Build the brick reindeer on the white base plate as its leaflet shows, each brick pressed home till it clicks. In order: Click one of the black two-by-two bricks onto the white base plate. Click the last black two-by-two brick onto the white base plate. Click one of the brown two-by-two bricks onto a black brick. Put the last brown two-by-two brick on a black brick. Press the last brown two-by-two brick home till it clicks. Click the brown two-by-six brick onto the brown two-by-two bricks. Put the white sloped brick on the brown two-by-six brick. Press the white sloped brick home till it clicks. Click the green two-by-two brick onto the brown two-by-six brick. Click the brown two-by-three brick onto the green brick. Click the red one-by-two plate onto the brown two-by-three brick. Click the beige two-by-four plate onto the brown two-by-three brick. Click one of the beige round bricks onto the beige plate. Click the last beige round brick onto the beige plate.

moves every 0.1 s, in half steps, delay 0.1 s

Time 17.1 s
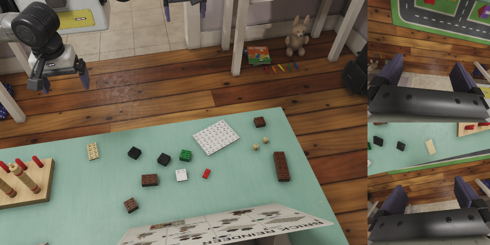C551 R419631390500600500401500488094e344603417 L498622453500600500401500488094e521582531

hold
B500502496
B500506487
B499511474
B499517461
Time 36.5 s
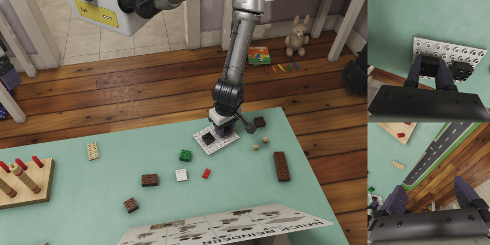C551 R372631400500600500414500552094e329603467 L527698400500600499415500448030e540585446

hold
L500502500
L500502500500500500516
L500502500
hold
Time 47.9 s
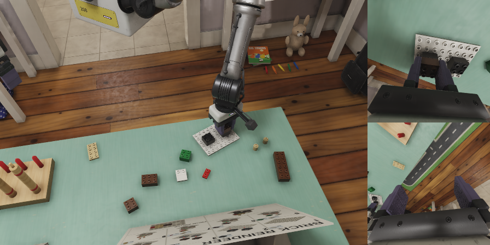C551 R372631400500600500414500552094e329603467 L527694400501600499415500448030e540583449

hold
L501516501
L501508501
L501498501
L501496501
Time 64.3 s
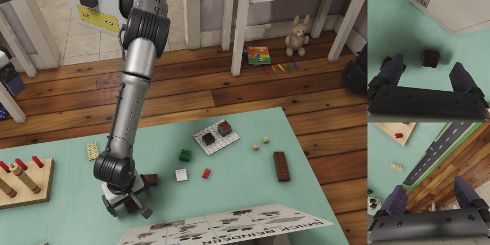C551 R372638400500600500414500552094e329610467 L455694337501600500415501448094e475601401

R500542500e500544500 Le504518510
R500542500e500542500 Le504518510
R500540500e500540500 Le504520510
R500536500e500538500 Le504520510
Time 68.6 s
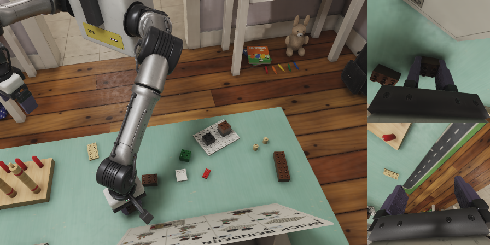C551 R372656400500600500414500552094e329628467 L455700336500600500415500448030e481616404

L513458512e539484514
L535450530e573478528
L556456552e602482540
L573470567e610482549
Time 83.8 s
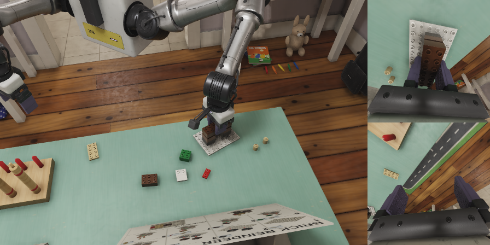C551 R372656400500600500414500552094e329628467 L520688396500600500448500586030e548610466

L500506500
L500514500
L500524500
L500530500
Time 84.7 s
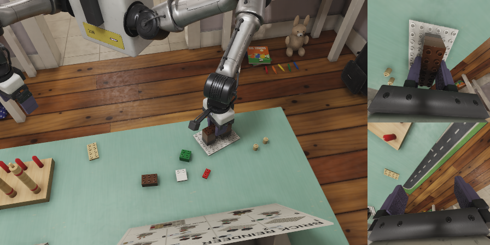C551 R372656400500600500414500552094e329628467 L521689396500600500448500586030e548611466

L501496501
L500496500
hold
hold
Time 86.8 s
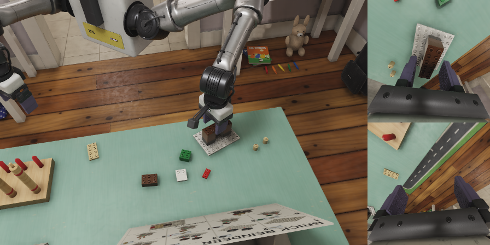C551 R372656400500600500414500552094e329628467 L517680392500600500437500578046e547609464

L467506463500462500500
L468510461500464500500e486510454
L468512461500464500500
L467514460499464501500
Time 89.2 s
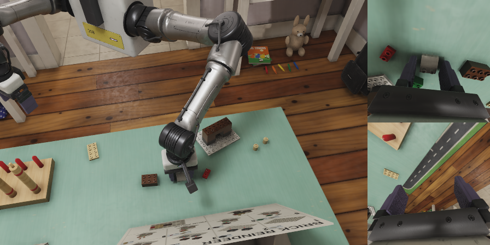C551 R372656400500600500414500552094e329628467 L491699360500600500401500485046e529622425

hold
L500498500499500501460
L500500500500500500460
L500500500500500500460
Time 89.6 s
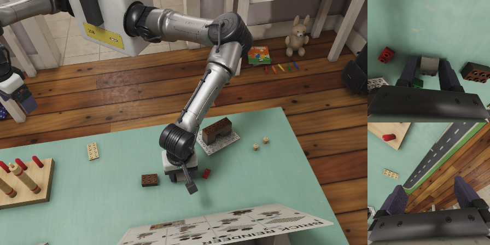C551 R372656400500600500414500552094e329628467 L491700360500600500401500485046e529622425

hold
L500500500500500500460
hold
hold
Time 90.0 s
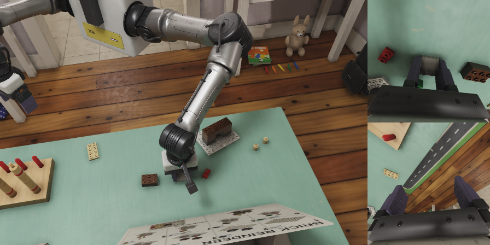C551 R372656400500600500414500552094e329628467 L491700360500600500401500485030e529622425

hold
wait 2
L504478504500504500500
L509458510500510500500
L516448521500522500500e524486533
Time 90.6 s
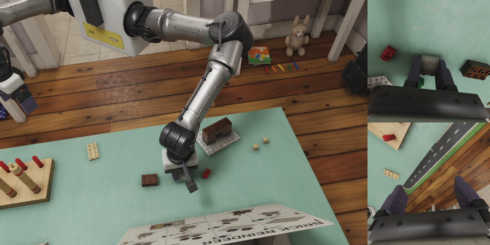C551 R372656400500600500414500552094e329628467 L492697361500600500401500487030e530622426

L521452530500530500500
L524460533500536500500
L523470535501536499500
L523478535501536499500
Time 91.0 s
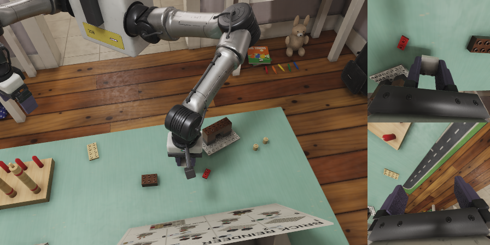C551 R372656400500600500414500552094e329628467 L496688367500600500400500509030e536620434

L525480534501536499500
L525482534500536500500
L525484534500536500500
L525484534500538500500
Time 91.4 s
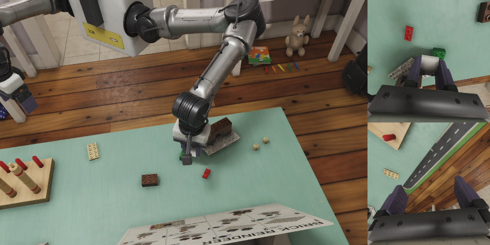C551 R372656400500600500414500552094e329628467 L501684374500600500406500534030e541619442

L525486534501538499500
L525486534501536499500
L525488534501536499500
L525488534500536500500
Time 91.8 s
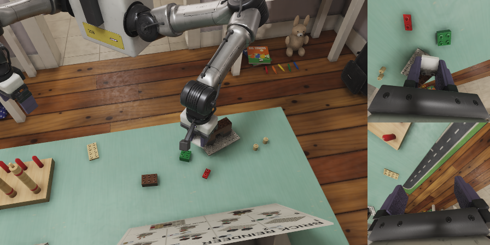C551 R372656400500600500414500552094e329628467 L506681381500600500419500558030e544615450

L525490534500536500500
L525494534500536500500
L525500534500536500500
L520510528501530499500
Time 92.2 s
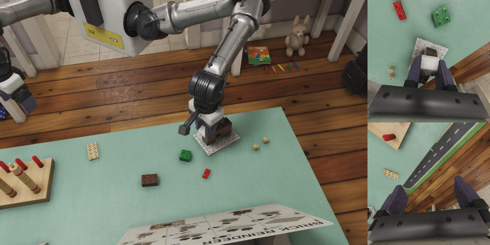C551 R372656400500600500414500552094e329628467 L512679388500600500437500578030e546612458

L514518522501522499500
L508518512500512500500
L504510504
hold
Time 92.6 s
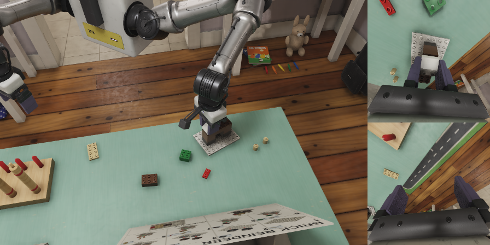C551 R372656400500600500414500552094e329628467 L514682392501600500448500586030e548612463

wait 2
L499502499
hold
L500502500
L500502500
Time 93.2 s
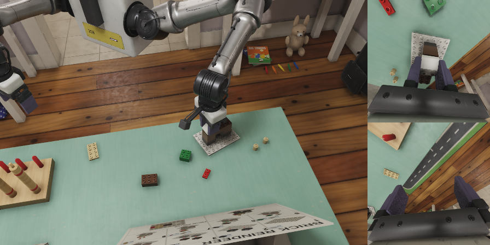C551 R372656400500600500414500552094e329628467 L514683392501600500448500586030e548612462

L500504500
L500506500
L500514500
L500522500
L500526500
L499530501
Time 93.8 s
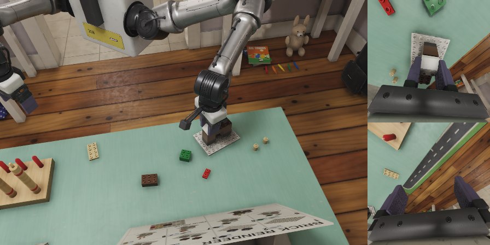C551 R372656400500600500414500552094e329628467 L514683392500600500448500586030e548612462

hold
L499528501
L499518501
L499508501
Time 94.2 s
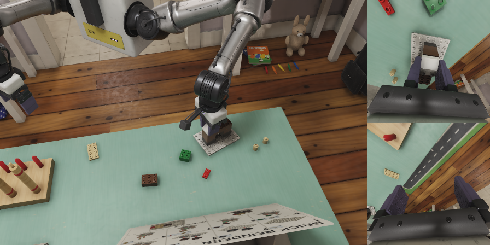C551 R372656400500600500414500552094e329628467 L514683392500600501448500585030e548612462

L499500501
hold
hold
hold
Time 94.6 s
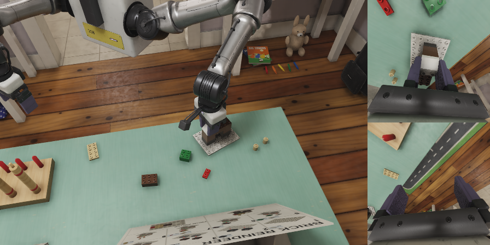C551 R372656400500600500415500552094e329628467 L514684392501600500448500586030e548612462

hold
L500502500
L500502500501500499516
hold
hold
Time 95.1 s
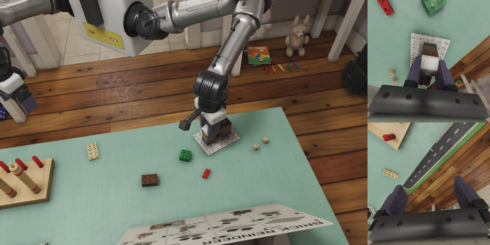C551 R372656400500600500414500552094e329628467 L514684392501600500448500586030e548612462

hold
hold
hold
hold
hold
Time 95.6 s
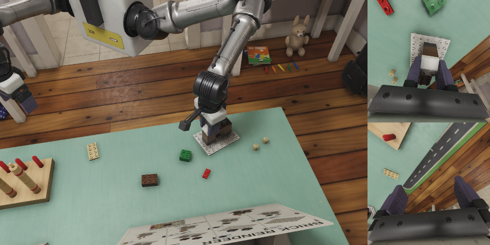C551 R372656400500600500414500552094e329628467 L514684392501600500448500586035e548612462

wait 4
L500500500500500500460
L500500500500500500460
L500500500500500500460
hold
hold
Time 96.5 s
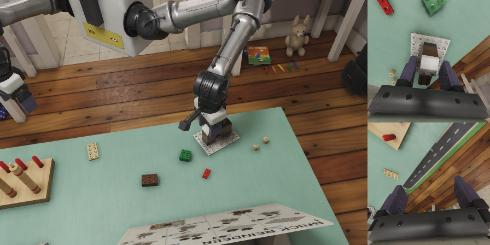C551 R372656400500600500414500552094e329628467 L514684392501600501448500586042e548612462

L500500500500500500462
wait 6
L500508500
L500516500
L500522500
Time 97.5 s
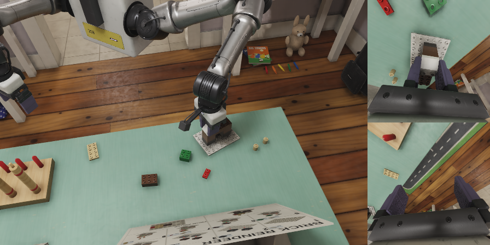C551 R372656400500600500414500552094e329628467 L514684392501600500448500586030e548612462

L500528500
hold
L500526500
L500512500
L500500500
L500496500
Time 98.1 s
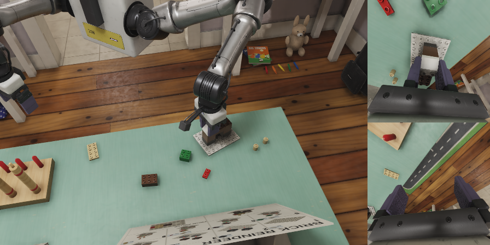C551 R372656400500600500414500552094e329628467 L514684392501600500448500586030e548613462

hold
hold
hold
hold
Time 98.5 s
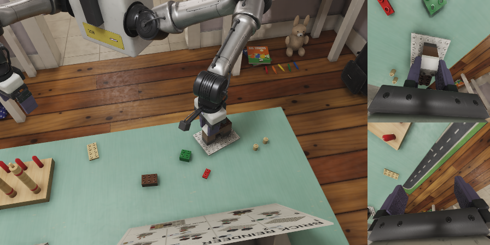C551 R372656400500600500414500552094e329628467 L514683392501600500448500586030e548613462

L499502501
L500502500500500500516
hold
hold
L500500500
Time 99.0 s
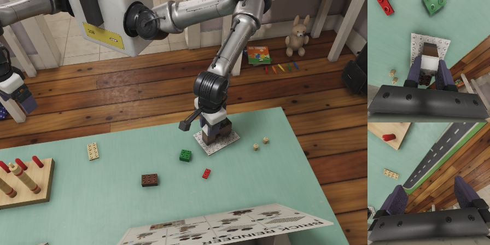C551 R372656400500600500414500552094e329628467 L514684392501600501448500586030e548613462

hold
hold
hold
hold
L495476497500496500500
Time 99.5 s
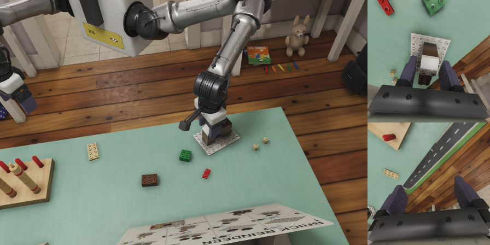C551 R372656400500600500414500552094e329628467 L514684392501600501448500586046e548613462

L488454492500488500500e492484499
L478454482500476500500e489482491
L470470476499466501500
L465484472500460503500
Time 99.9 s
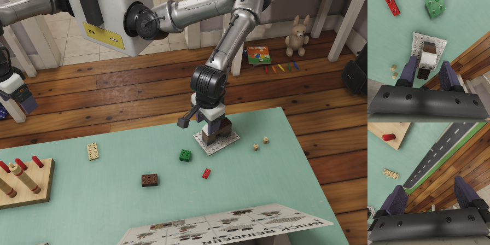C551 R372656400500600500414500552094e329628467 L512677391501600500441500581046e546610461

L463494474501460501500
L463504474500460500500
L462510472500460500500
L462518472500460500500
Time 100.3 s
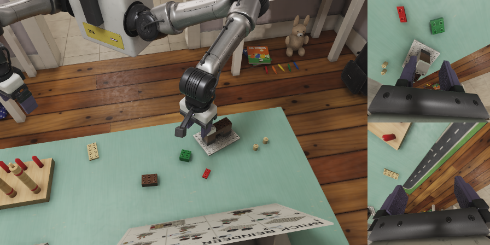C551 R372656400500600500414500552094e329628467 L504675385500600501420500560046e544611454

L465530472500462500500
L467554475499466501500e486520457
L471574480499470501500
L482574489499480501500
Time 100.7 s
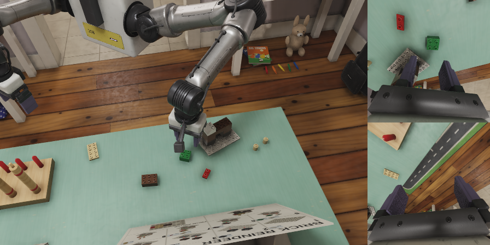C551 R372656400500600500414500552094e329628467 L497682379500600501407500536046e541614445

L493558495500490500500
L499532499
hold
hold
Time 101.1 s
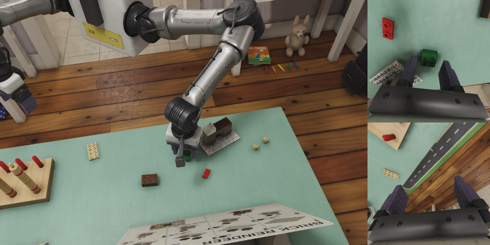C551 R372656400500600500414500552094e329628467 L494694378500600501404500527046e540620439

hold
L500514500
L500526500
L500532500
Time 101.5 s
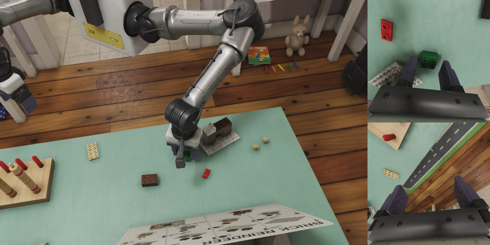C551 R372656400500600500414500552094e329628467 L494696377500600500404500527046e540620439

L500526500
L500516500
hold
hold
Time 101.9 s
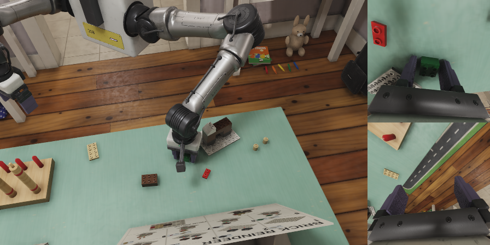C551 R372656400500600500414500552094e329628467 L494700377500600500404500527046e540624438

L500500500500500500460
L500500500500500500460
L500500500500500500460
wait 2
L500500500500500500463
hold
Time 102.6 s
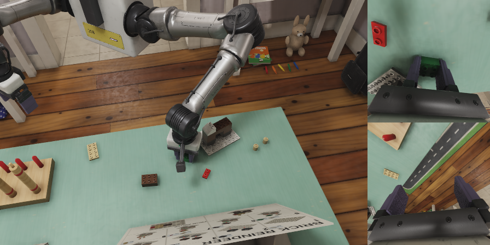C551 R372656400500600500414500552094e329628467 L494700377500600500404500527031e540624438

hold
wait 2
L500476500
L500448500
L504418502500504500500
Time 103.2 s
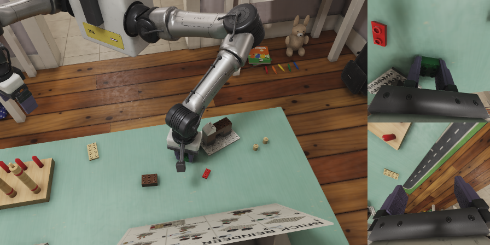C551 R372656400500600500414500552094e329628467 L494699377500600500404500527030e540623438

L512406508500508500500e498448534
L530410519500518500500e505448551
L548428533500530500500e515460562
L557452540500536500500e522474566
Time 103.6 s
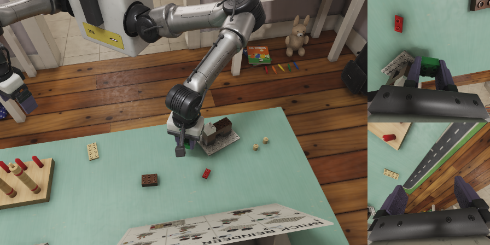C551 R372656400500600500414500552094e329628467 L497681379500600500406500533030e540613445

L558472542500538500500e520482562
L558488542501538499500
L558494542501538499500
L560502540501538499500
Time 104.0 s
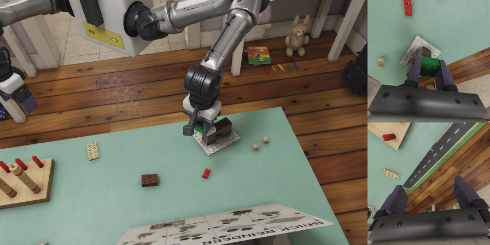C551 R372656400500600500414500552094e329628467 L509674388500600500418500557030e545609459

L560506540500538500500
L558516542500538500500
L554526537500536500500
L540536526501526499500
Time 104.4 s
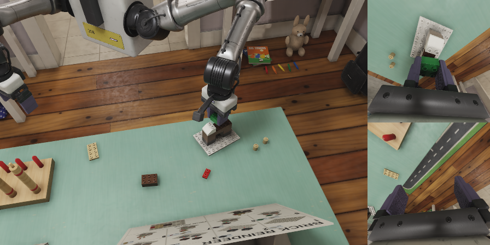C551 R372656400500600500414500552094e329628467 L522675396500600500437500578030e549609471

L522538515501516499500
L508528506
L504514502
hold
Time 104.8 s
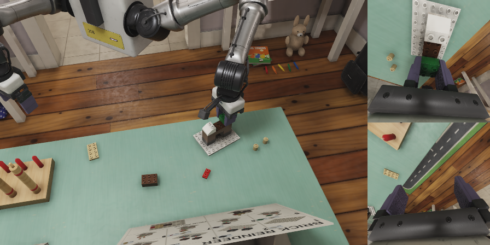C551 R372656400500600500414500552094e329628467 L528682400500600501448499586030e550611474

L500500500
hold
hold
L499502499
hold
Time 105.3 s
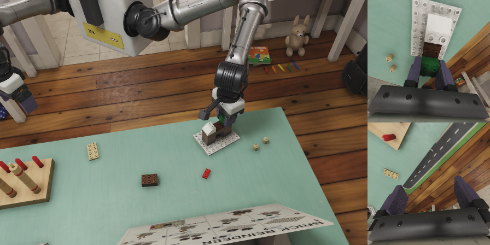C551 R372656400500600500414500552094e329628467 L528683400500600501448499585030e550611474

L500502500
L500502500
L499504501
L499506501
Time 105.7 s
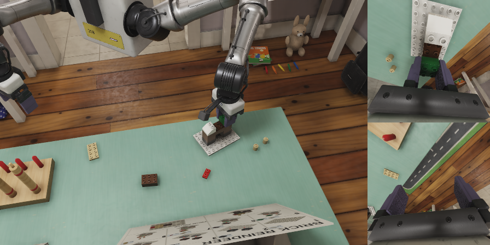C551 R372656400500600500414500552094e329628467 L528683400500600501448499585030e550611474

L500514500
L500522500
L500526500
L500528500
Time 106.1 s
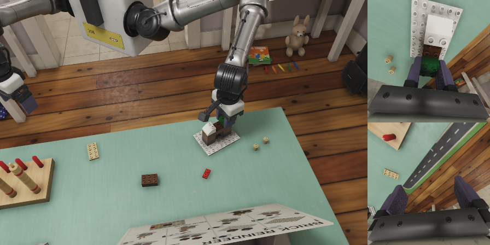C551 R372656400500600500414500552094e329628467 L528684400500600501448499585030e550611474

hold
L500526500
L500514500
L500500500
L500498500
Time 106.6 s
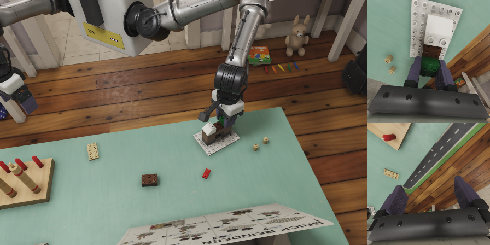C551 R372656400500600500414500552094e329628467 L528684400500600501448499585030e550611474

hold
L500498500
hold
hold
